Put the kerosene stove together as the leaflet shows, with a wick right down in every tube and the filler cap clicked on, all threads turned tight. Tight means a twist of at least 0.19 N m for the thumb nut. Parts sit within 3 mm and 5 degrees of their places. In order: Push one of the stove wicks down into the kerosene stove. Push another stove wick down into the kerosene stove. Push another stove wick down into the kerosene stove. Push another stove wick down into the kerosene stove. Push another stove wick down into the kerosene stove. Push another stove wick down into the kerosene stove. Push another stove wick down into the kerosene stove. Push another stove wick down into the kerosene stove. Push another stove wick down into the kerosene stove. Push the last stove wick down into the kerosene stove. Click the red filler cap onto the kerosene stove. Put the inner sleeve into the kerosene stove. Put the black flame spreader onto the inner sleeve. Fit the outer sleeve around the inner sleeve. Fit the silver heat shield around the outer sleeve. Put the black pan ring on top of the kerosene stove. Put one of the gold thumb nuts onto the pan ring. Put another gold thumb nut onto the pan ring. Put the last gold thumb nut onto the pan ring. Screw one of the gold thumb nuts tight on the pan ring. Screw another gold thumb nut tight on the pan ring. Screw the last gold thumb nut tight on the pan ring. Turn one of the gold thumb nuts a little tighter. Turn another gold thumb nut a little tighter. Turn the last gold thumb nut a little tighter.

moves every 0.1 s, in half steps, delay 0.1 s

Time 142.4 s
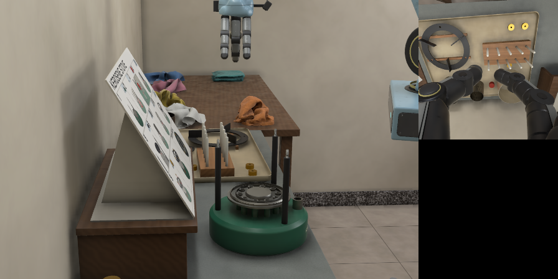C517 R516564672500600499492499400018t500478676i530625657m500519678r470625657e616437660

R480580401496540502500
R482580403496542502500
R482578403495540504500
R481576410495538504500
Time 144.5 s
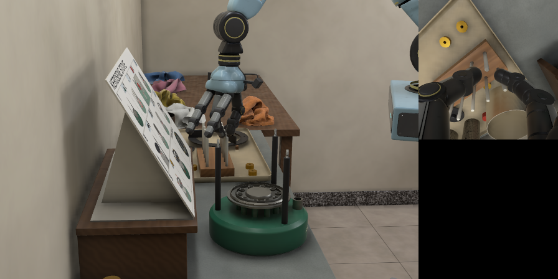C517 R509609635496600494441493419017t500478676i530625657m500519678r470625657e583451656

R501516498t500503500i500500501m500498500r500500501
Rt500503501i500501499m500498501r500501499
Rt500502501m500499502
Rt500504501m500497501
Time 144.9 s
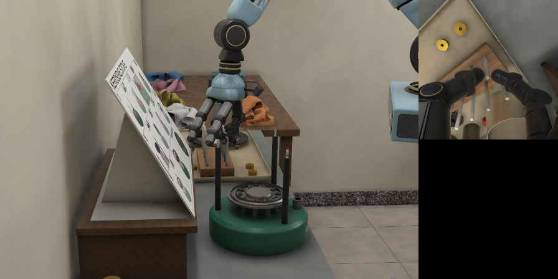C517 R509613635496600494441493419010t500482676i530623658m500515678r470623658e580452656

Rt500505500m500496500
Rt500505500m500495500
Rt500502499m500496498
Rt500504498i500496503m500492496r500496503
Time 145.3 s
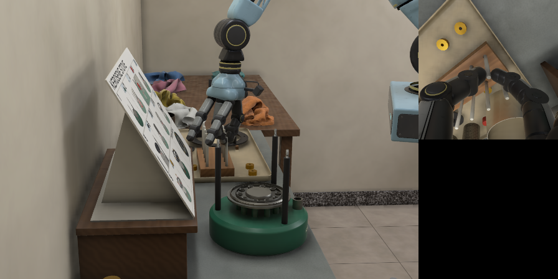C517 R509613635495600494441493419005t500485676i530624657m500513679r470624657e581452656

Rt500506496i500493506m500488494r500493506
R500498500t500507497i500492506r500492506
R500486500t500508497i500492506m500488496r500492506
R500468500i500492506r500492506
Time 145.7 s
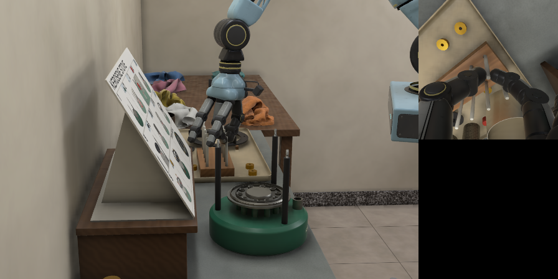C517 R509613635496600494441493419003t500485675i530617663m500512677r470617663e581452656

R501440498t500507497i500492505r500492505
R503420487500496500500i500492505r500492505
R508420450500488500500i500492505r500492505
R514432410500478497500i500492505r500492505
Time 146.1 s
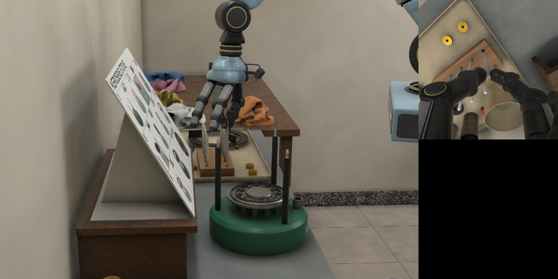C517 R510599633495600495443493418003t500485676i530607669m500512678r470607669e589447655

R516450384500472497500i500492504r500492504
R518462375500470500500i500491504r500491504
R521470375500468500500
R521468375498468499500
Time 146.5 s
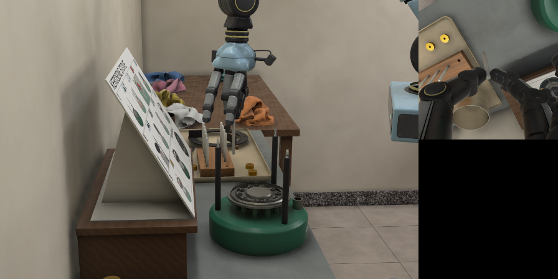C517 R515588605497600494464494407003t500485676i530596675m500512678r470596675e595441643

R519468373498470499500
R518470375498470499500
R519474373498472499500
R519478373498474499500
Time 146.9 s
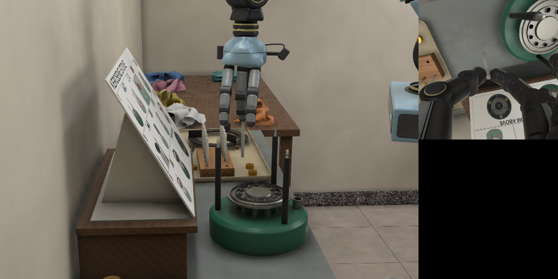C517 R518582581498600494483494402003t500485676i530595675m500512678r470595675e594441637

R520482372498476499500
R521486375498478499500
R519492383499482502500
R516498401499486502500
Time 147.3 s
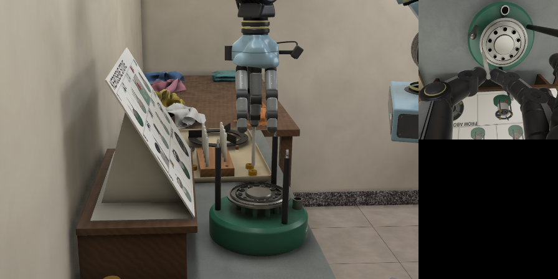C517 R523579554500600494501494400003t500486676i530595675m500512678r470595675e589443629

R509498442
R503500482
hold
hold
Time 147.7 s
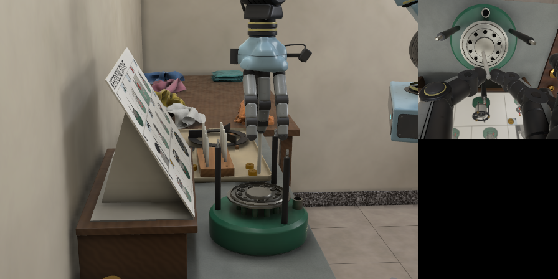C517 R525579544500600494505494400003t500486676i530595675m500512678r470595675e585445623

R470512500498508499500e472516504
R446524499498514499500e451530498
R444540500498514499500e450532492
R466544499500510500500e460526490
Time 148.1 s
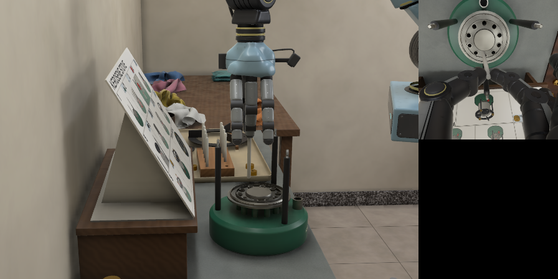C517 R517582543500600493499493400003t500486676i530595675m500512678r470595675e580448623

R484528501e478516493
Re494504498
hold
R503498500500500503500
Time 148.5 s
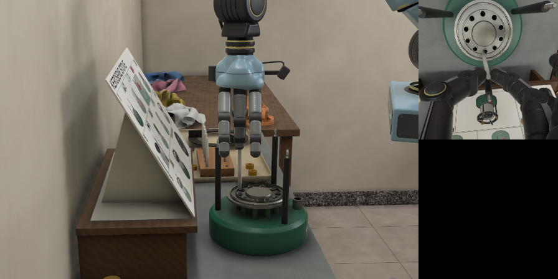C517 R514587543500600493495493400003t500486676i530595675m500512678r470595675e574452621

R500500500
hold
hold
hold
R502500497
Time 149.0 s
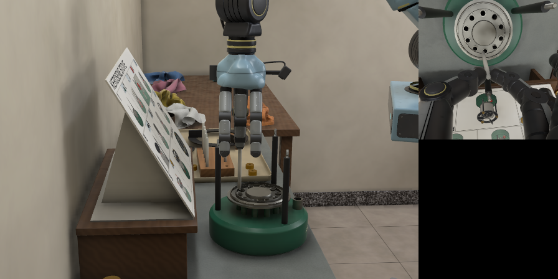C517 R514587543499600493495493400003t500486676i530595675m500512678r470595675e575452621

R505500494
hold
hold
R500500500
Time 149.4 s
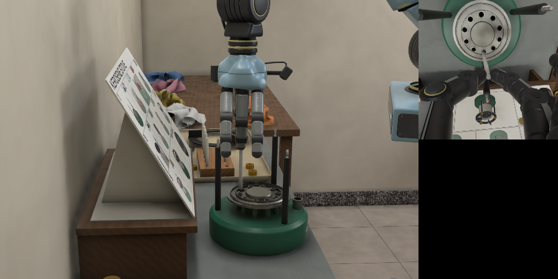C517 R515587542499600493495493400003t500486676i530595675m500512678r470595675e575452621

hold
hold
R498500499
R498504499
R498510499
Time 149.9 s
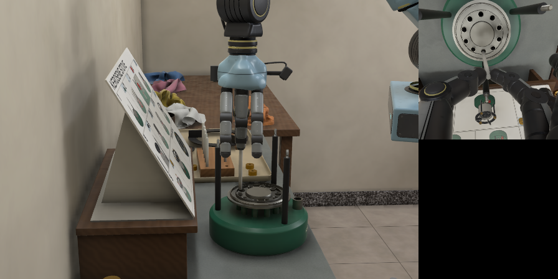C517 R515587542499600493495493400003t500486676i530595675m500512678r470595675e574452620

R500514500
R500520503
R500528503
R499542502
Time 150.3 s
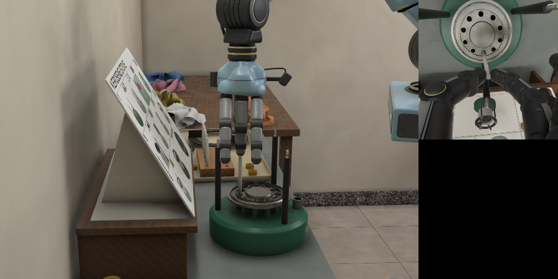C517 R514591542499600493495493400003t500486676i530595675m500512678r470595675e573453620

R499554502
R500562503
R500564503
R500562503
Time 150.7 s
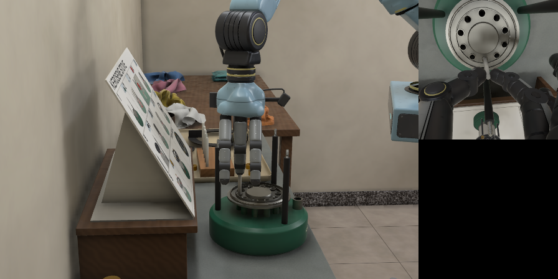C517 R514605543500600493495493400003t500485676i530595675m500512678r470595675e566459617

R502554501t500505498i500499501m500491496r500499501
R500532503t500502500i500500501m500497499r500500501
Rt500499500i500501500m500501500r500501500
R500500500i500500499r500500499
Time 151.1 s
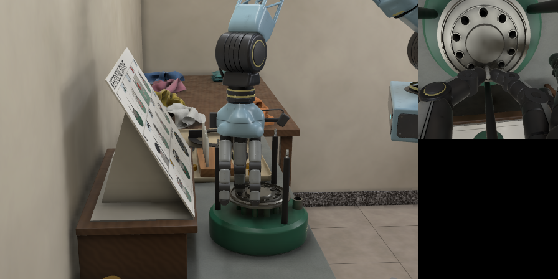C517 R514612543500600493495493400004t500485676i530596676m500512678r470596676e562462615

R500502500t500499500m500501500
Rt500499500
Rt500496500i500502499m500503500r500502499
Rt500495500m500504500
Rt500494500
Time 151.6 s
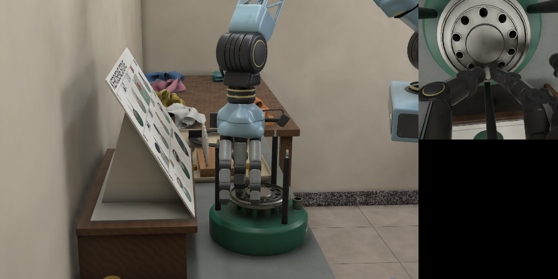C517 R514612543499600493495493400008t500483675i530596675m500515678r470596675e562462615

Ri500501500m500502500r500501500
Rt500495501
hold
hold
